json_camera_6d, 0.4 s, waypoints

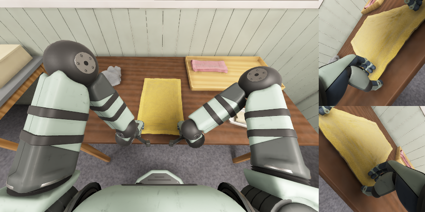R 113 142 638, 0 57 82, -6 -82 57, 31, tips 12 18 104, 17 61 105, 3 62 105, -10 61 102. L -101 140 639, 1 57 82, -14 81 -57, 32, tips 13 -17 104, 18 -61 105, 3 -61 105, -11 -62 102. Base. Head 0 55. Camera 625, 0 -57 -82
{"right": {"position": [0.113, 0.142, 0.638], "rotation": [-0.998, 0.050, -0.038, -0.062, -0.822, 0.566], "gripper": 0.031, "thumb": [0.012, 0.018, 0.104], "index": [0.017, 0.061, 0.105], "middle": [0.003, 0.062, 0.105], "ring": [-0.010, 0.061, 0.102]}, "left": {"position": [-0.101, 0.140, 0.639], "rotation": [0.989, 0.114, -0.090, -0.145, 0.811, -0.567], "gripper": 0.032, "thumb": [0.013, -0.017, 0.104], "index": [0.018, -0.061, 0.105], "middle": [0.003, -0.061, 0.105], "ring": [-0.011, -0.062, 0.102]}, "base": [0.000, 0.000, 0.000], "head": [0.001, 0.961]}

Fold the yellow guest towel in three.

{"right": {"position": [0.113, 0.144, 0.640], "rotation": [-0.997, 0.063, -0.043, -0.076, -0.818, 0.570], "gripper": 0.031, "thumb": [0.013, 0.017, 0.104], "index": [0.018, 0.062, 0.105], "middle": [0.003, 0.061, 0.105], "ring": [-0.011, 0.062, 0.103]}, "left": {"position": [-0.100, 0.141, 0.641], "rotation": [0.989, 0.112, -0.093, -0.145, 0.806, -0.574], "gripper": 0.031, "thumb": [0.013, -0.017, 0.104], "index": [0.018, -0.062, 0.106], "middle": [0.004, -0.062, 0.105], "ring": [-0.011, -0.061, 0.102]}, "base": [0.000, 0.001, 0.001], "head": [-0.011, 0.962]}
